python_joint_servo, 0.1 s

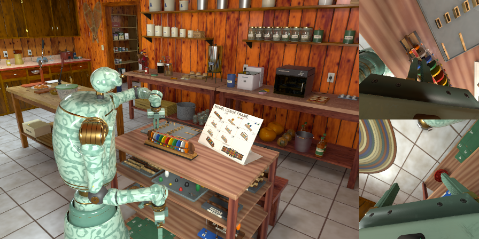R joints 6 -2 11 107 136 124 125, 372 -295 617, 0 0 -100, 0 100 0, 110. L joints 102 58 -83 129 -138 133 112, 404 265 946, 0 18 -98, 100 -1 0, 9. Torso joints 241. Base. Camera 307 -1350 1569, 15 93 -34, 99 -15 0
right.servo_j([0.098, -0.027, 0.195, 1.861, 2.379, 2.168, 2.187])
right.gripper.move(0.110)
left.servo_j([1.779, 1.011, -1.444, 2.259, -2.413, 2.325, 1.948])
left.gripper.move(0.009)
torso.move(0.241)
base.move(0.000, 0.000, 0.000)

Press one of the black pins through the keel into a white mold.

left.servo_j([1.776, 1.011, -1.445, 2.258, -2.414, 2.323, 1.949])
left.gripper.move(0.000)
